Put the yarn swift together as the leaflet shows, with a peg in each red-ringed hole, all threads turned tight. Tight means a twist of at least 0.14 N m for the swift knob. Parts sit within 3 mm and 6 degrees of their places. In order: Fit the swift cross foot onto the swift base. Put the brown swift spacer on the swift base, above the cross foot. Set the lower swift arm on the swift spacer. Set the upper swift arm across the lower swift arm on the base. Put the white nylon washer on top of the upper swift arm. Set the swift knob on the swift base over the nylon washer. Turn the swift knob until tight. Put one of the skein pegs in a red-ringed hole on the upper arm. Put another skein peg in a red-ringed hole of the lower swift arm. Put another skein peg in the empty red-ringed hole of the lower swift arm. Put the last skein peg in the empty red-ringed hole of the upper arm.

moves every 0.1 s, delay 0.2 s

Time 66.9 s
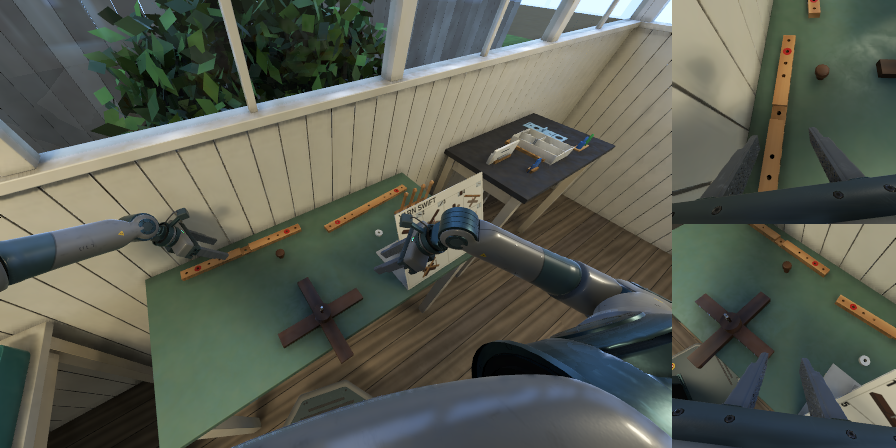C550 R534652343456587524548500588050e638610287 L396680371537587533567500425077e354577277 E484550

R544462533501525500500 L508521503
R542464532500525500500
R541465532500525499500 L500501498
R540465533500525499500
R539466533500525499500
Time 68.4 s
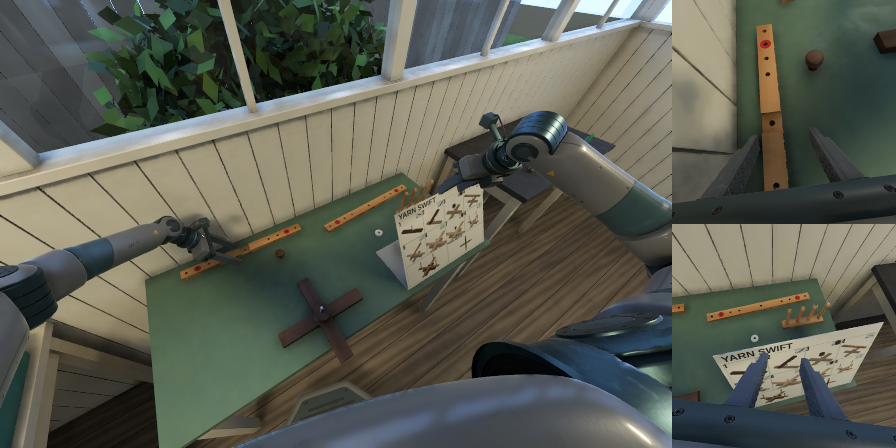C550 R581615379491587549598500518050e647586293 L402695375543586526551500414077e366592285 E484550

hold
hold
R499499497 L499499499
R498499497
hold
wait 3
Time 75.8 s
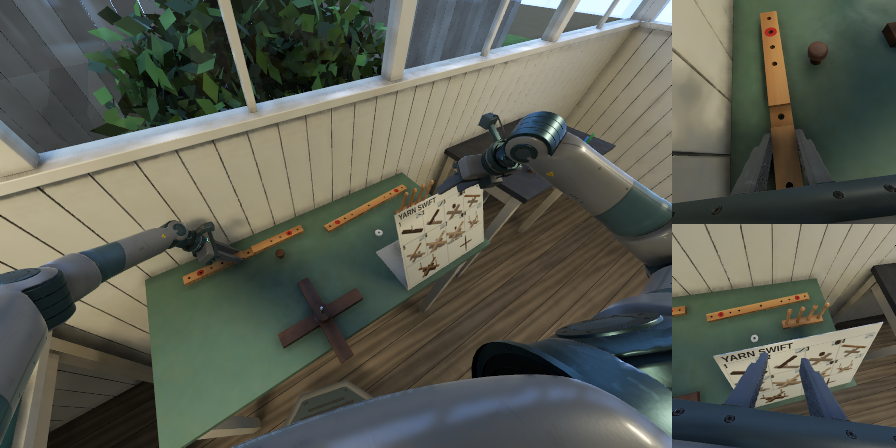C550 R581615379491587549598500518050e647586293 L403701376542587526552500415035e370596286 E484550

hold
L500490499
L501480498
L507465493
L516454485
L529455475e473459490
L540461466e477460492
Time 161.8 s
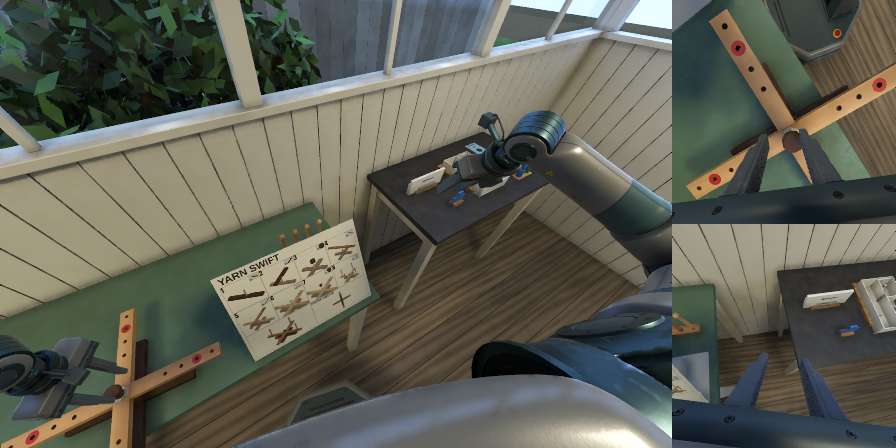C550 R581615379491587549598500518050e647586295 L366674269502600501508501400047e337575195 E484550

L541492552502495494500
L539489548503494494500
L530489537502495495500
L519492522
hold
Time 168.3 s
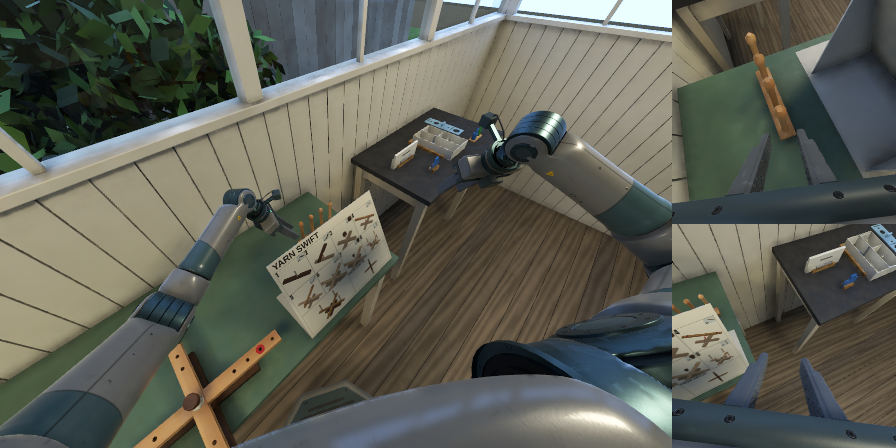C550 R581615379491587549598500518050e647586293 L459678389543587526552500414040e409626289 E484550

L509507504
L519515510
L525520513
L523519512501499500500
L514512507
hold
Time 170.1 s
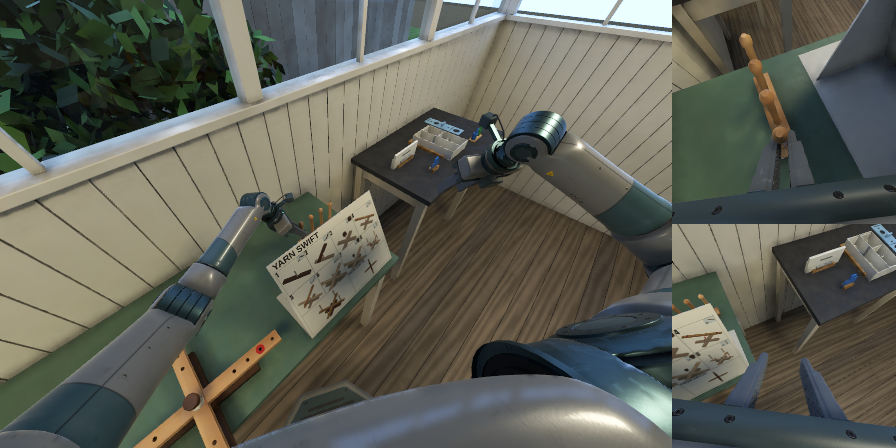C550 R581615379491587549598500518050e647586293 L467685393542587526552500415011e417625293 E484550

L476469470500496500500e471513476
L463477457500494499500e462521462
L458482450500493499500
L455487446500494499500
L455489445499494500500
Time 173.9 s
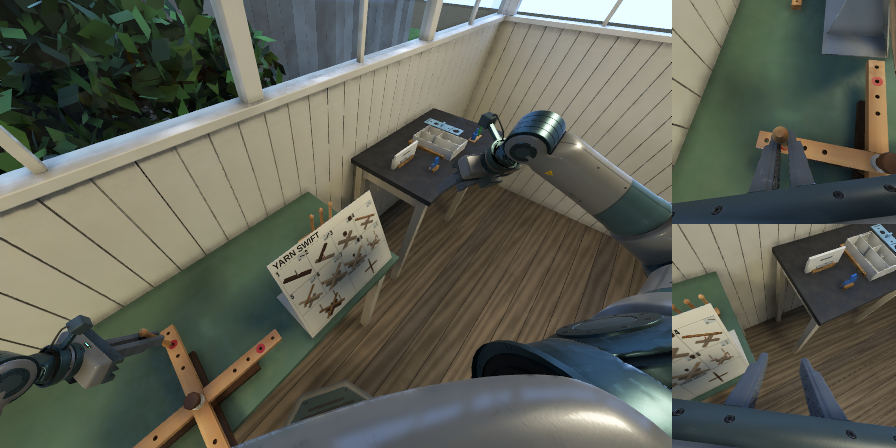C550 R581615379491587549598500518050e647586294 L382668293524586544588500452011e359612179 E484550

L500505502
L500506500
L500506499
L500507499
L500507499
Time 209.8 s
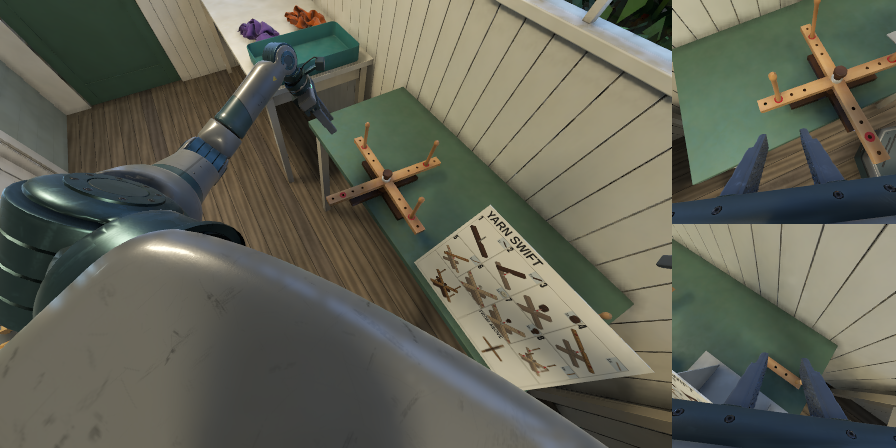C563 R662611280529587540582500443050e648582173 L496648421549586510520500402050e416612346 E529563

B500500499
B498500491
B495500479
B493500473
B495500481
hold
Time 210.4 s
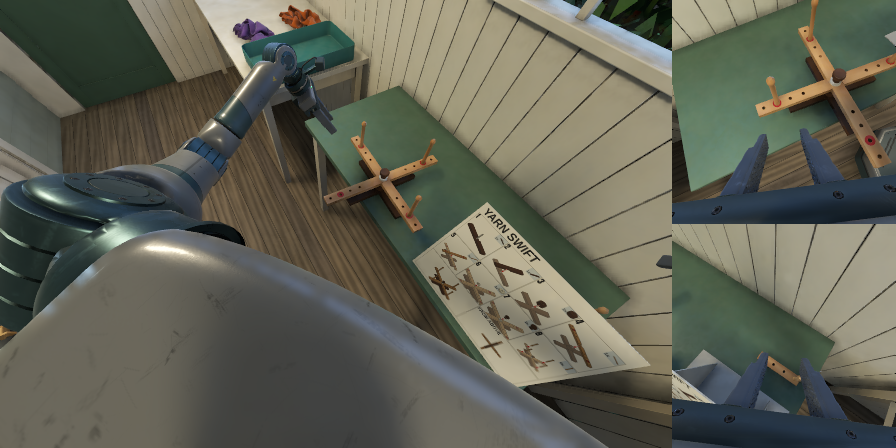C564 R662611279529587540582499443050e648581170 L496648420549586510520500402050e417612346 E529563

hold
hold
hold
hold
hold
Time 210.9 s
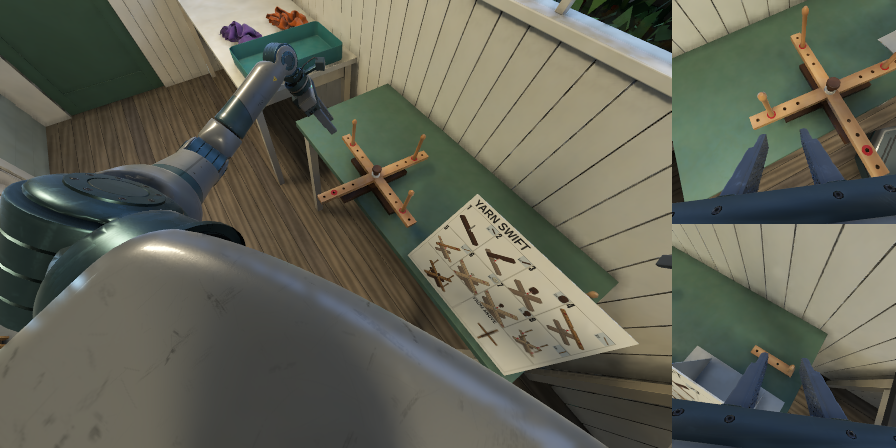C563 R663611280528587540582500443050e649582172 L496648421549587510520500402050e416612346 E529563

hold
hold
hold
E498499
L499499499 E481496
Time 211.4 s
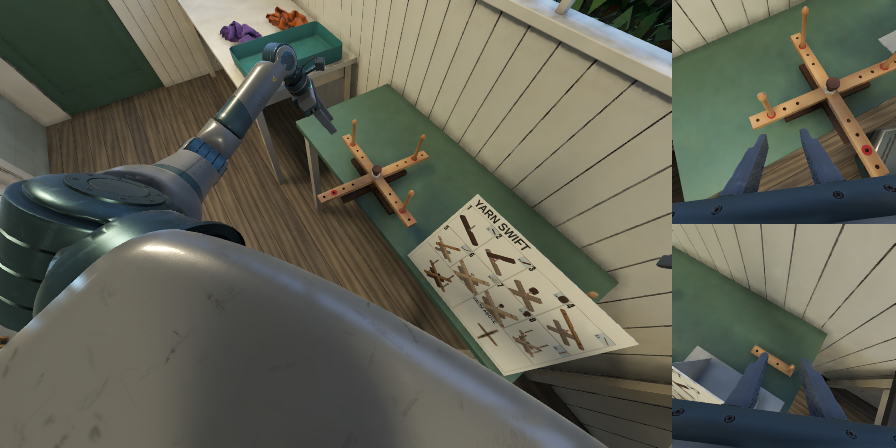C563 R662610280529587541582500443050e649582173 L496648421549586510520500402050e416612346 E529563

E451489
E416482
E386475
E367471
E363470
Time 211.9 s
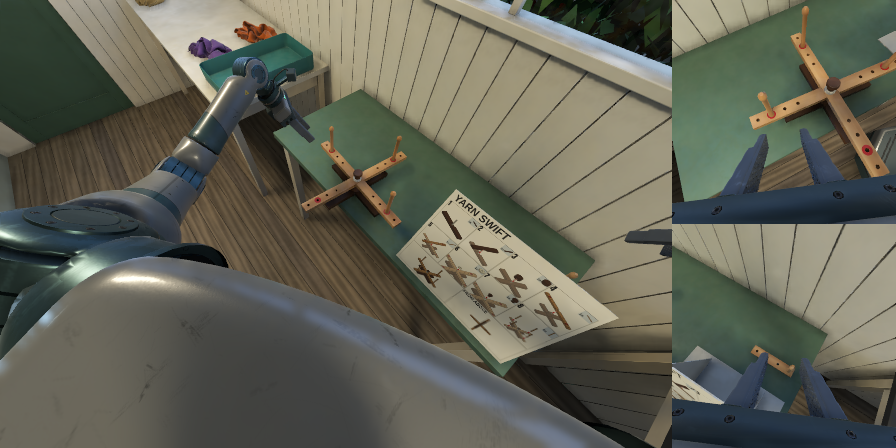C561 R653611304522587545590500457050e656582196 L466649417547586518536500407050e399613331 E520561

E375473
E401478
E438486
hold
hold
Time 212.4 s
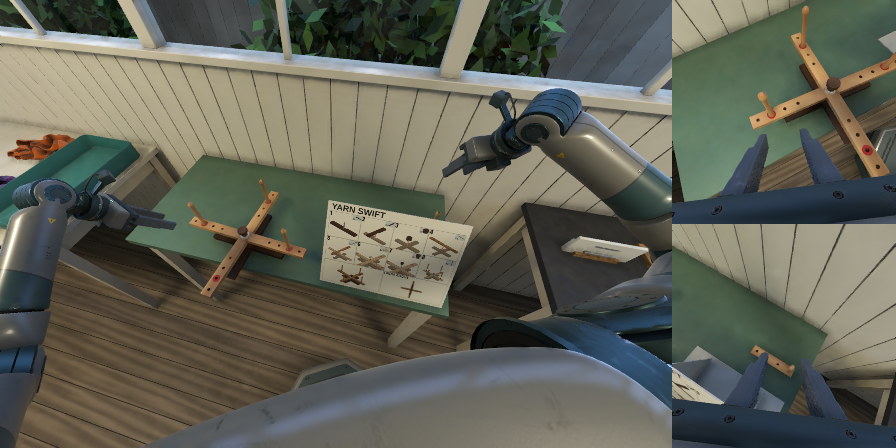C553 R576614382490587549598500521050e645585299 L359651356526586543586500448050e360616247 E482553

hold
hold
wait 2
R508506498500493500490
R516515498500486500500e514503476
R525527498500480500500e511523465
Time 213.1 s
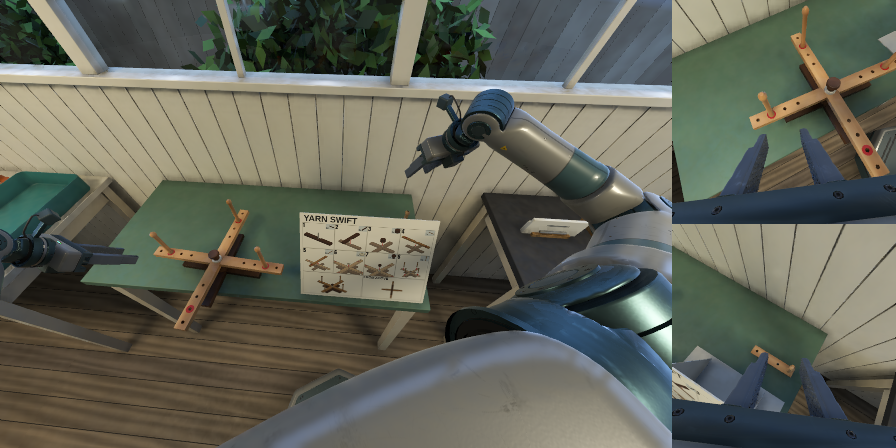C552 R559614389484587547595500532050e637585314 L346652340521586546591500458050e359616231 E476551

R531536497500478500500e507537460
R536545497501478500500e505537458
R538552497501477500500e505531459
R537557497501477500500e503525465
R536560497500477500500e501520473
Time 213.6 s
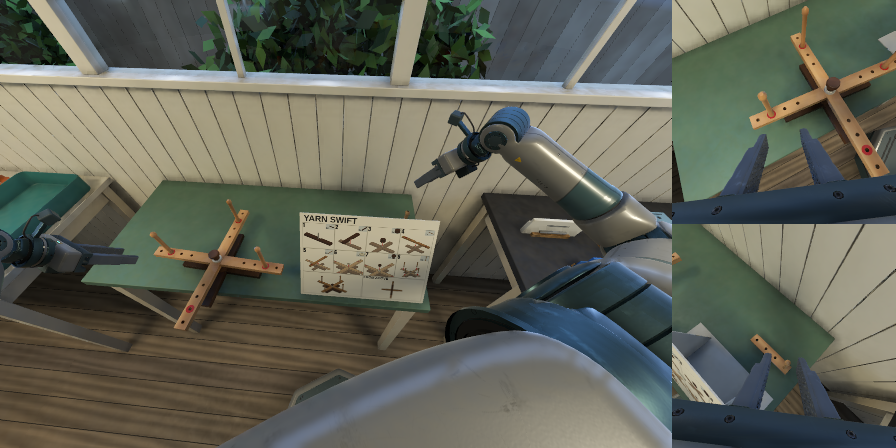C552 R568625389473587541584500554040e641593301 L346652340521586546591500458050e359616231 E476551

R533562498500477499500e498516482
R530564499500477499500
R522566502501476499500
R514567504501476500500
R502564507501479500500
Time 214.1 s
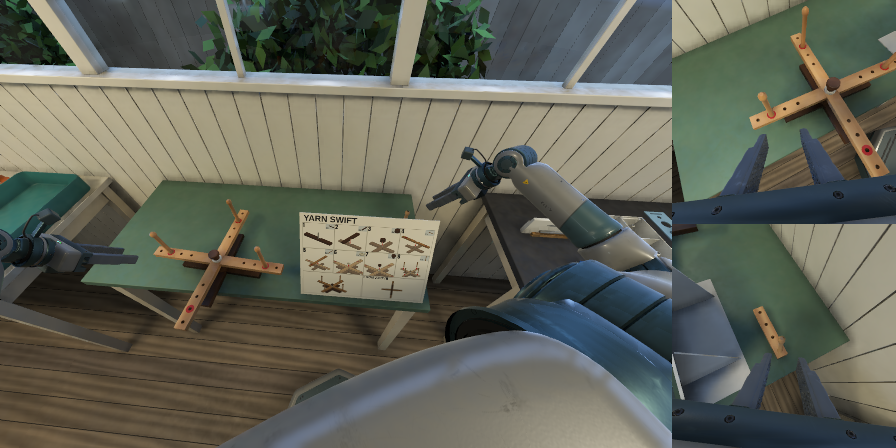C552 R582650389461587530562501579040e641602290 L346652340521586546591500458050e358616231 E476551

R491557508501484500500e474526522
R488540506501490499500
R491522503
R496507500500498499500
hold
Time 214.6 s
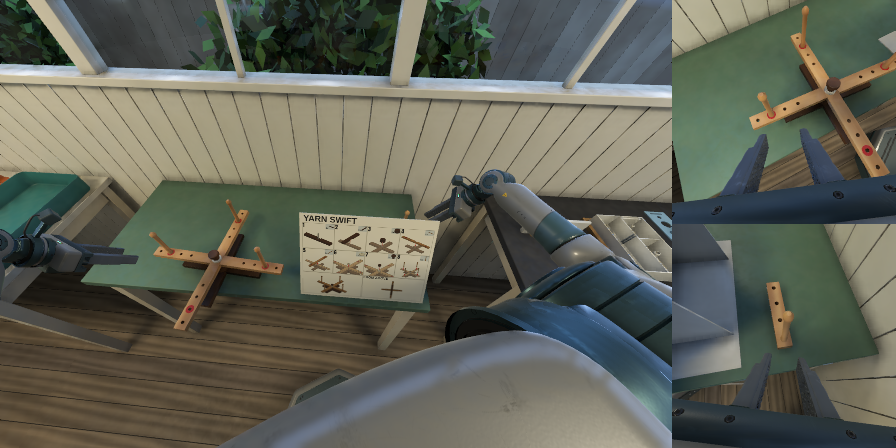C552 R583675391453586519538501593040e633610295 L346652340521587545591500458050e358616231 E476551

hold
hold
R492497503
R483496506
R476497508
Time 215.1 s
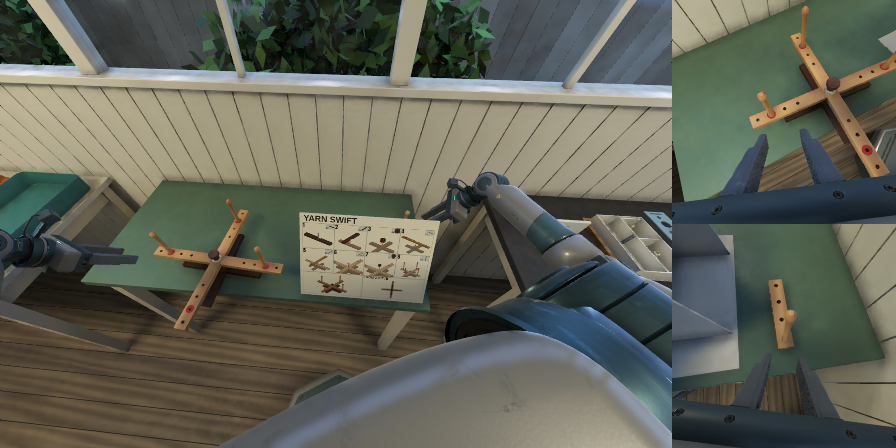C552 R582677392453587518536500593040e632611297 L346652340521586546591500458050e359616231 E476551

R476500507
R483501505
R491500501501500500500
hold
hold
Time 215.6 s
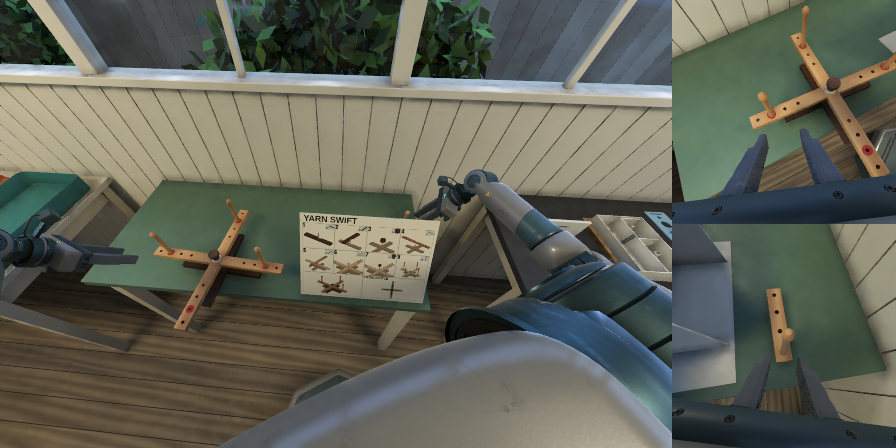C552 R575677395453587518536501593040e629613301 L346652340521586545591500458050e359616231 E476551

hold
hold
hold
R500499500
hold
hold
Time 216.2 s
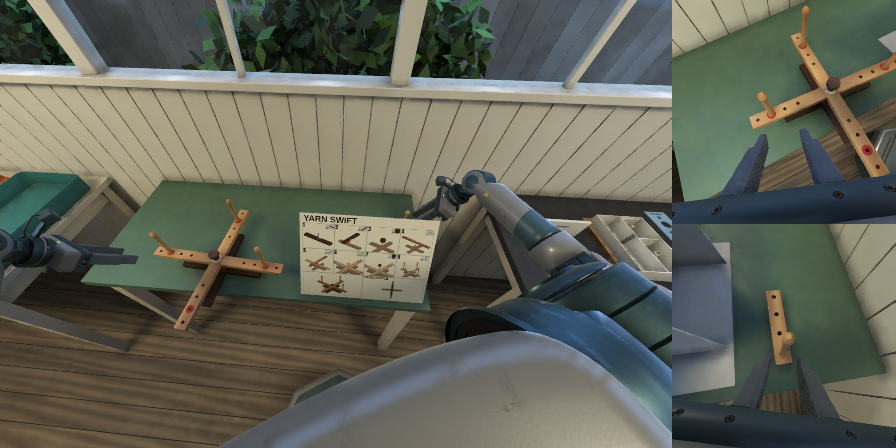C552 R574677395454587518536500593040e629614300 L346652340521586545591500458050e359616231 E476551

hold
R491507502
R482516506
R476521507
R477519507
R485512505
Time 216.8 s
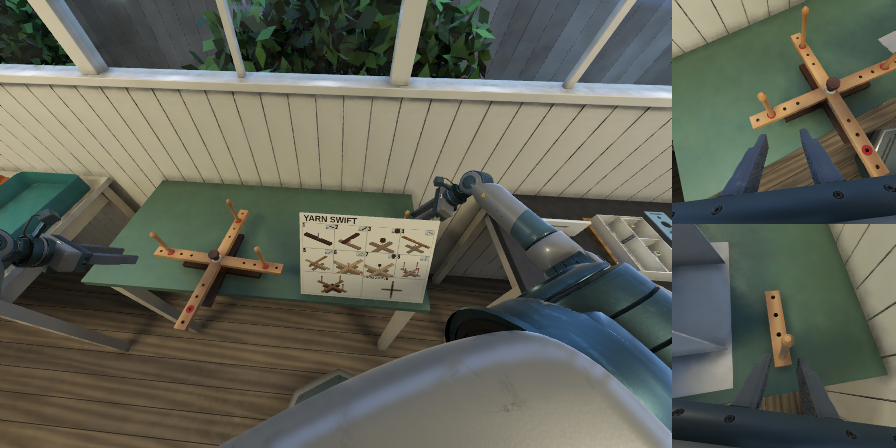C552 R571681396453587518536500593040e625617303 L346652340521586546591500458050e358616231 E476551

hold
hold
hold
R500499499500500500460
hold
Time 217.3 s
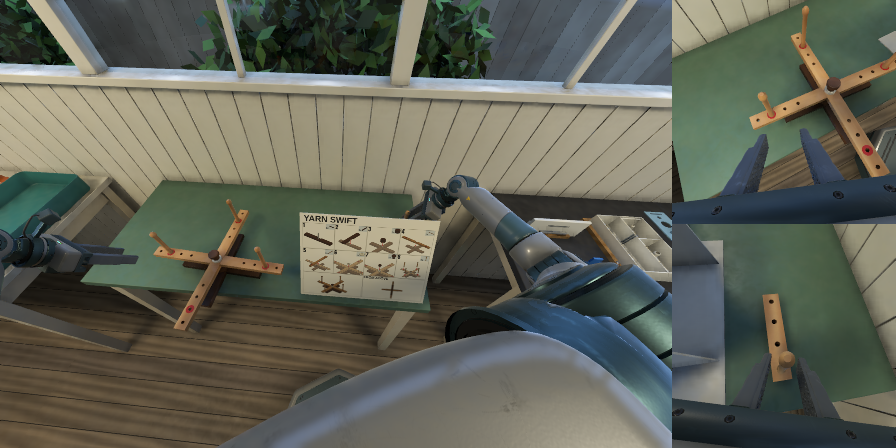C552 R566685398454587518536500593040e622619304 L346652340521586546591500458050e359616231 E476551

hold
hold
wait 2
R500486499
R499471499
R492454502500497500500e505486512
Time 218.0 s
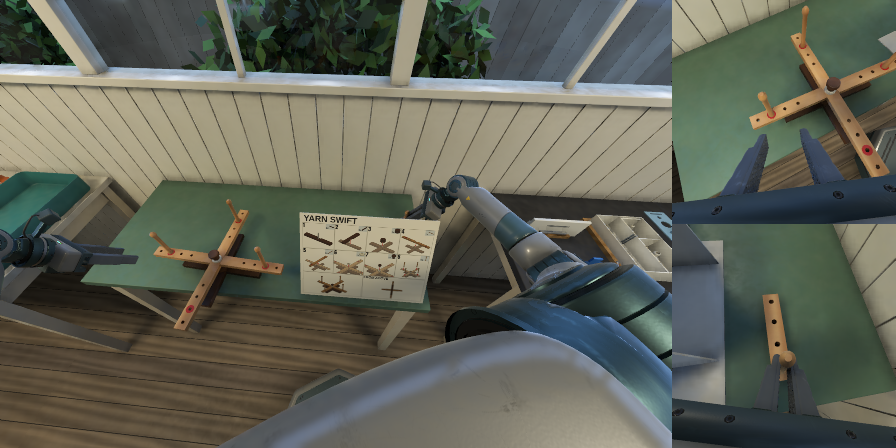C552 R566685398453587518536500593012e622619304 L346652340521586546591500458050e359616231 E476551

R482444506500493500500e499485521
R469442510500491500500
R459443514500491500500
R451447515500491501500
R446451514500492501500
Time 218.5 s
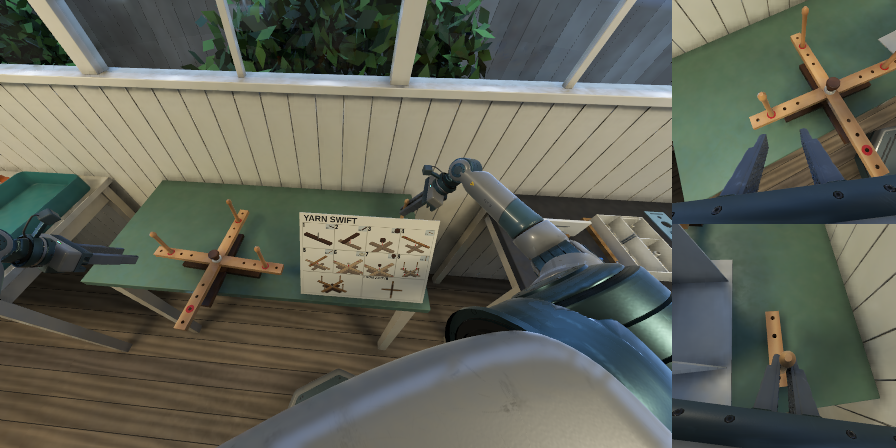C552 R561668400453587516531500595012e623613310 L346652340521586546591500458050e358616231 E476551

R443454512500492501500
R440457511500493500500e458496541
R438460509500493500500e453497540
R435462507500493501500e451497538
R434465504500493501500e450496536
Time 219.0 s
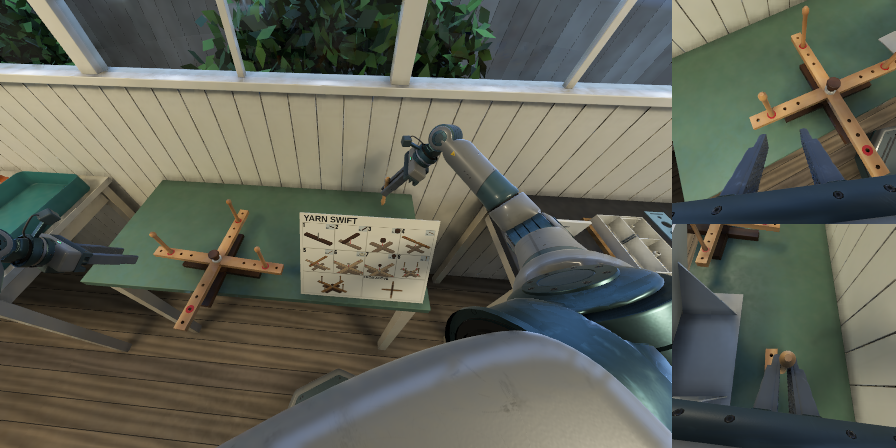C552 R537647406451587509519500598012e608610329 L346652340521587545591500458050e359616231 E476551

R432468501500494501500e449496533
R432471498501494500500e448495531
R431473495501494500500e447494528
R430476492501494501500e446494525
R429479489500494501500e445495522
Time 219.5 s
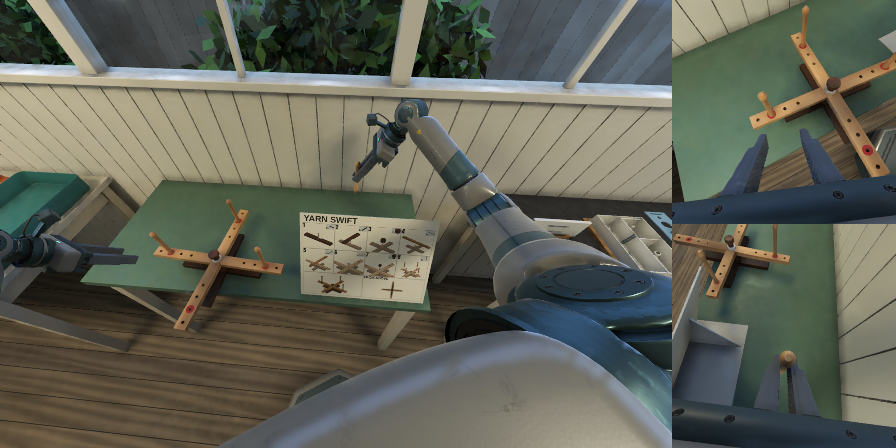C552 R513635408450587505511501599012e592609339 L346652339521587545591500458050e359616231 E476551

R429482485500495501500e445496518
R430485482500495500500e445496515
R430488478501495500500e446497511
R431491475500495501500e447499508
R432495471500495501500e448501505
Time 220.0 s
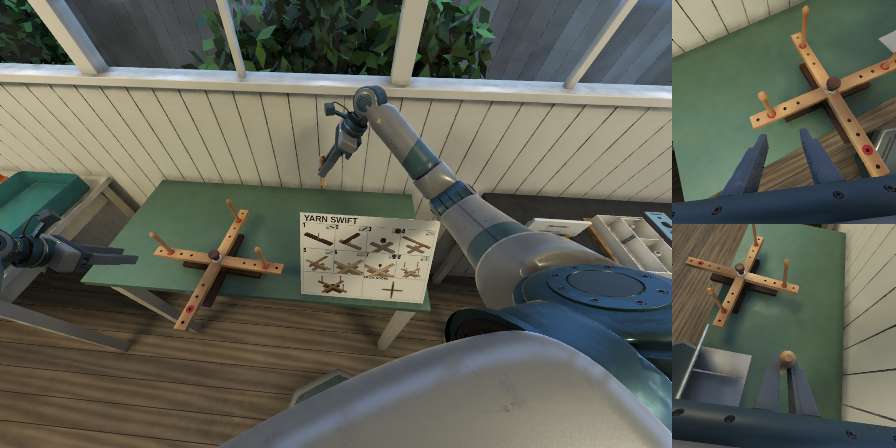C552 R484627404450586501503500600012e571607348 L347652339521586545591500458050e359616231 E476551

R434498469500496501500e449503501
R435500466501496501500
R437503462500496501500
R438506459500496501500
R440509457500497500500
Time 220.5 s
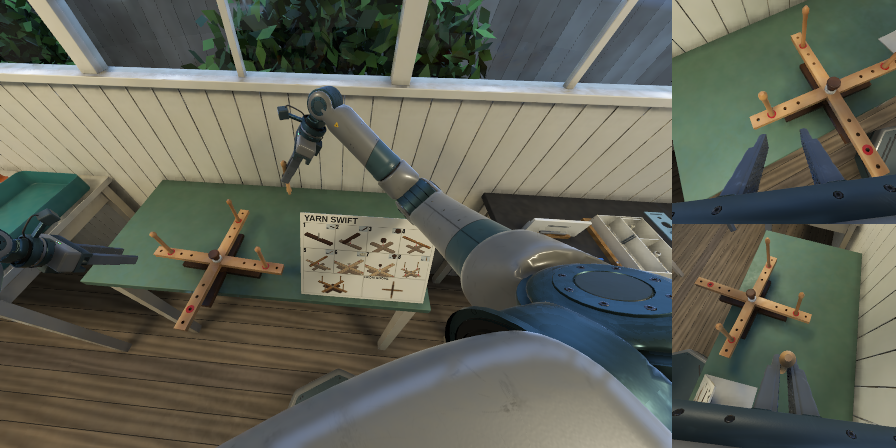C552 R454626391450586498496500600012e547608349 L347652339521586546591500458050e359616231 E476551

R443511455500497500500e455509487
R445513454500497500500e456511484
R448516452500497501500e458513481
R450518450e461513480
R452520448501498501500e463514478
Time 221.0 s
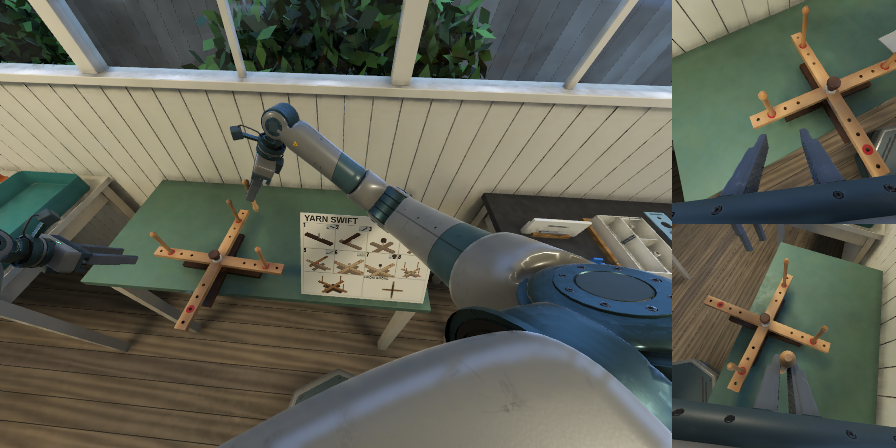C552 R431630376450587495491500600012e533610346 L347652339521586546591500458050e359616231 E476551

R454522447500498501500e464514476
R456523446500498501500e466514475
R459525445500498500500e467514473
R461527444e469515472
R463529444500498501500e471515470
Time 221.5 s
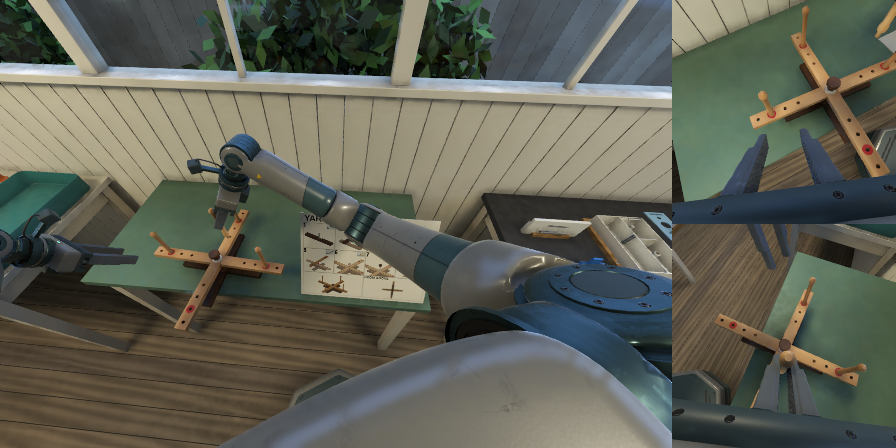C552 R411639355450586494488500599012e519616337 L347652339521586546591500458050e360616231 E476551

R465531443e473516468
R467532443500499501500e475516467
R470534443e476516466
R472536444500499500500e479515467
R477538449e485509478
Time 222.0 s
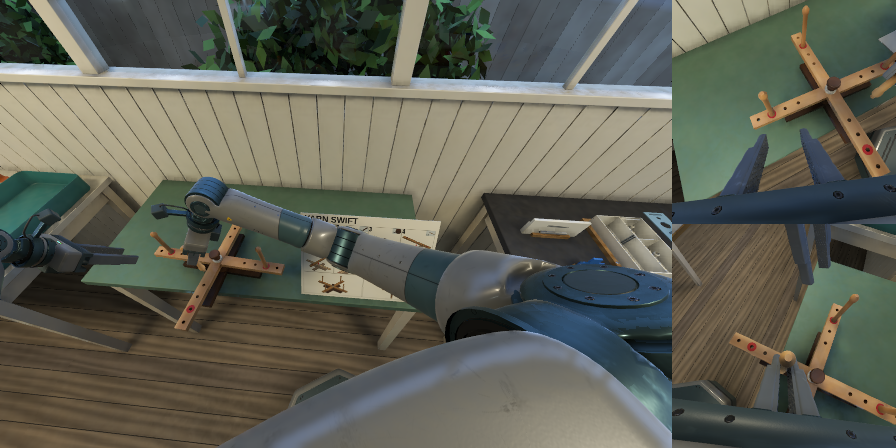C552 R395651333450586493486500599012e508623324 L347652340521586546591500458050e360616231 E476551

R482537457e489507483
R490527472e494504490
R496514485
R500504494500500501500
hold
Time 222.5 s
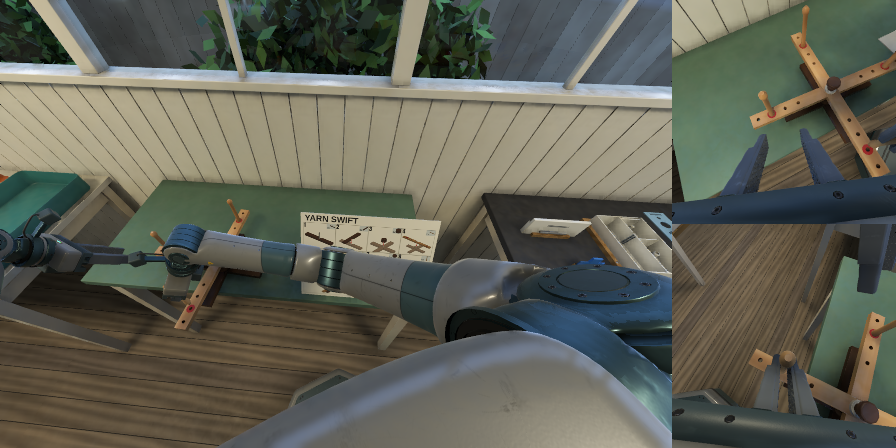C552 R385666314450587492485500599012e502628315 L347652340521586546591500458050e360616231 E476551

hold
hold
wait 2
R502499501
R503498501
hold
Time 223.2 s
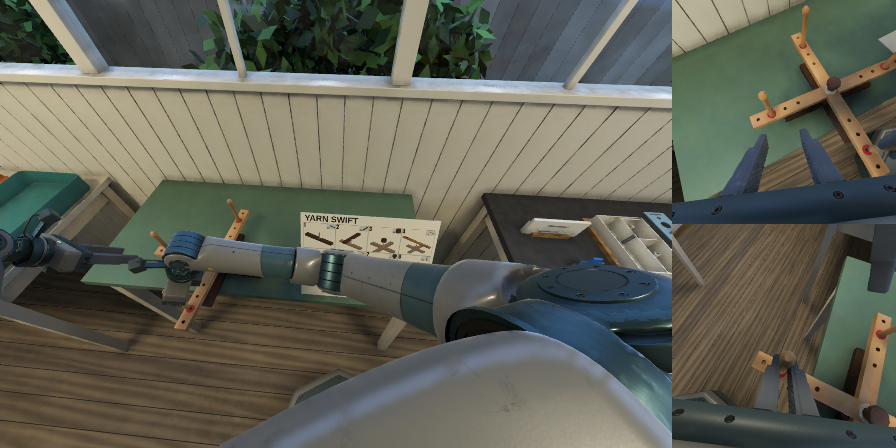C552 R385668312450586492485500599012e502628314 L347652340521586546591500458050e360616231 E476551

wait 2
R501499499
hold
R501500499
R501501499
R501503499
R501504499
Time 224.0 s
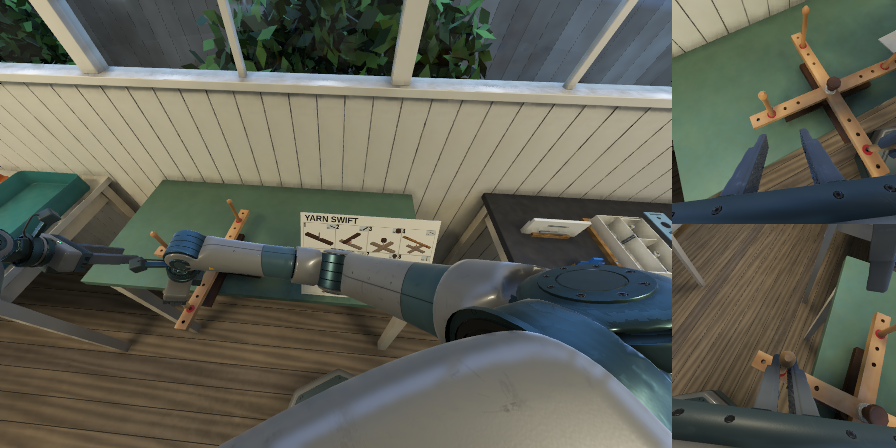C552 R385668313450586492485500599012e502628314 L347652340521586546591500458050e360616231 E476551

R501505499
R501505499
R501506499
R501507499
R501506499
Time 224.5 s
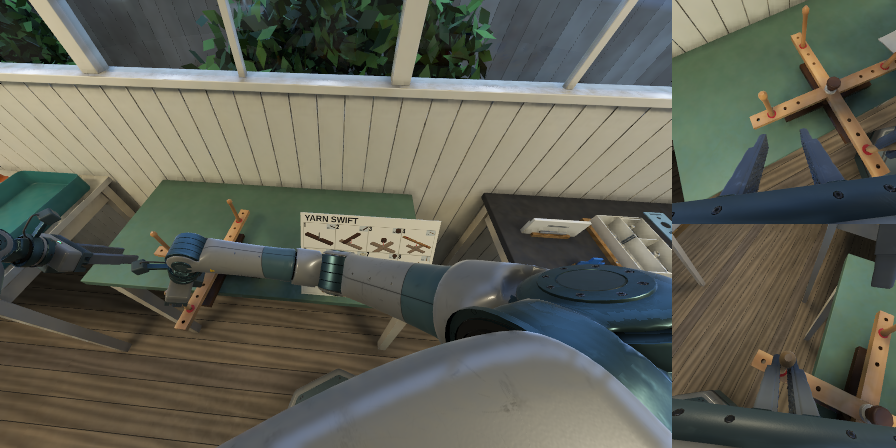C552 R385670312450586492485500599012e503629314 L347652340521586546591500458050e360616231 E476551

hold
hold
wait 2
R503502499500499500500
R503504499
R503504499
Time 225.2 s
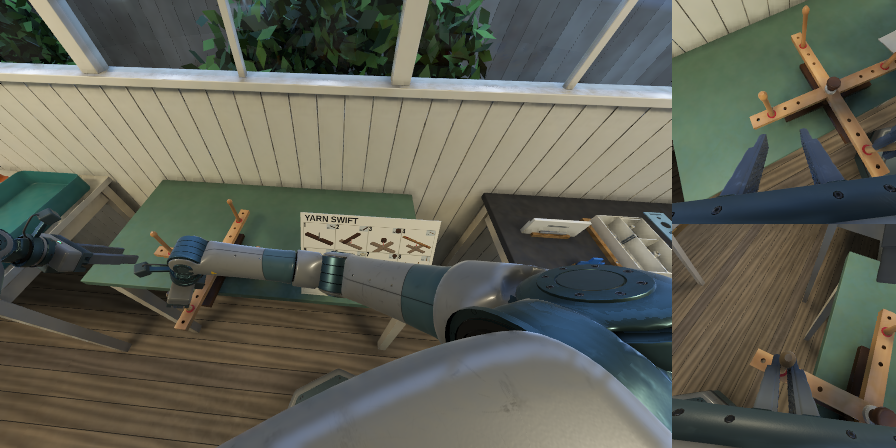C552 R385672312450586493485500599012e503629313 L347652340521586546591500458050e360616231 E476551

R502502499500499500528
R502500500
hold
hold
R501497500
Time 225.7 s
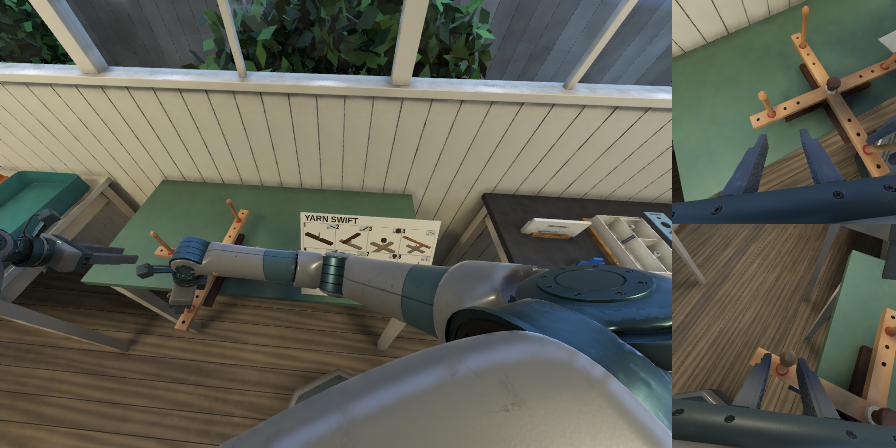C552 R385674312450586492484500599040e503630313 L347652340521586546591500458050e360616231 E476551

R501488499
R504478499
R521473502
R540473505
R557474506e542510517
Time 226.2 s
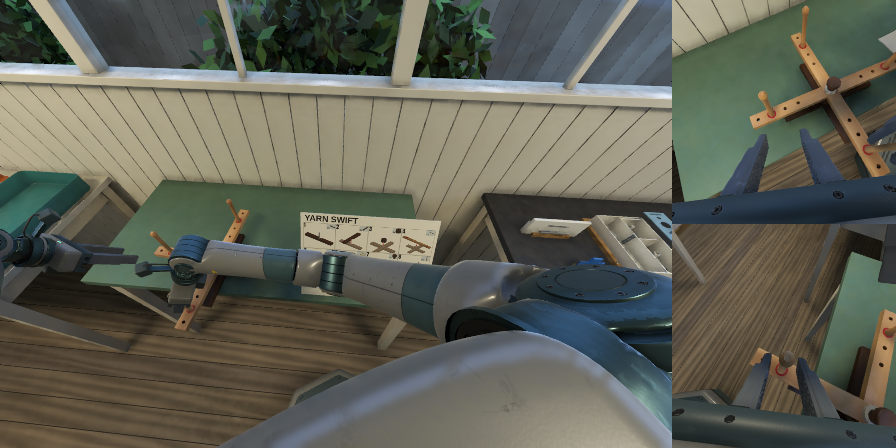C552 R385671312450586492484500599040e503629314 L347652340521586546591500458050e360616231 E476551

R562471503500500500521e544510516
R555461497e533504515
R542450491e516496515
R522440484499500499500e493486513
R507435480e476477513
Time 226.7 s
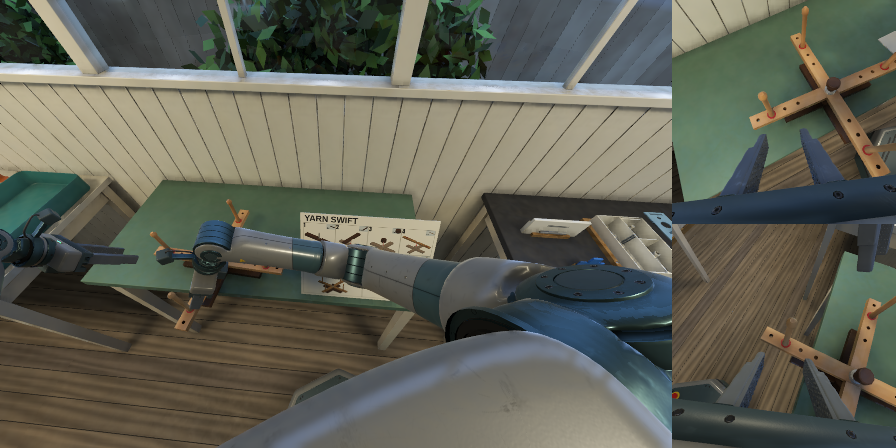C552 R404659314449586492484500599061e518632320 L347652340521586546591500458050e359616231 E476551

R498436477e469466520
R497443478500500499500e471461525
R499460484e481468521
Re490481512
hold
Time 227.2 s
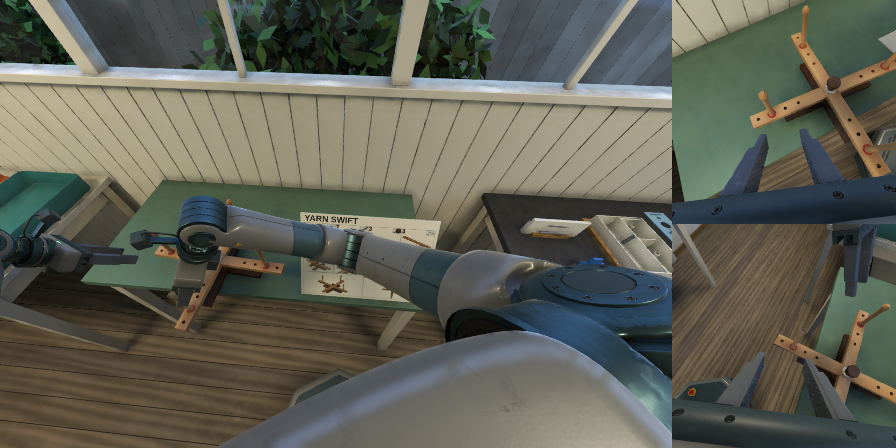C552 R409635307450586492485500599061e512623328 L347652340521586546591500458050e360616231 E476551

hold
hold
hold
R501499499
hold
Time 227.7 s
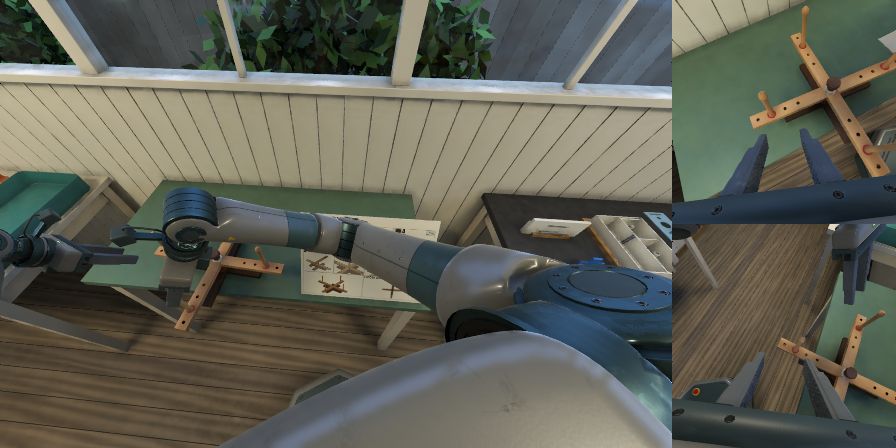C552 R409630305450586492485500599061e510618330 L347652340521586546591500458050e360616231 E476551

hold
hold
hold
hold
hold
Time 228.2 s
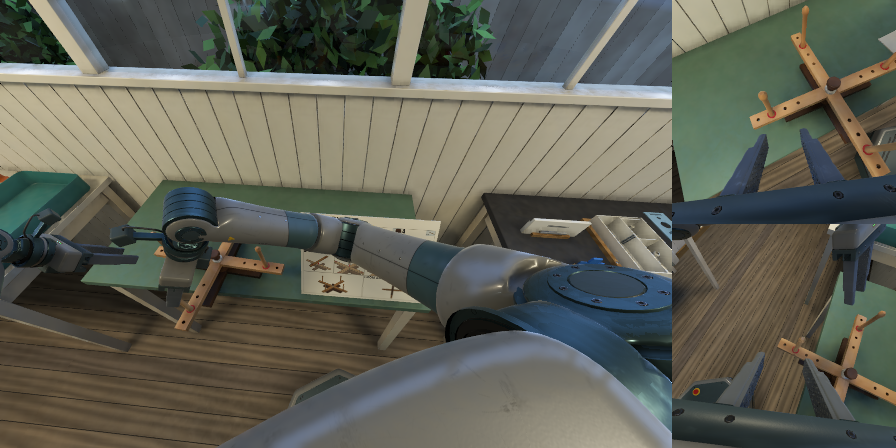C552 R409630305450586492485500599061e510618330 L347652340521586546591500458050e360616231 E476551

done
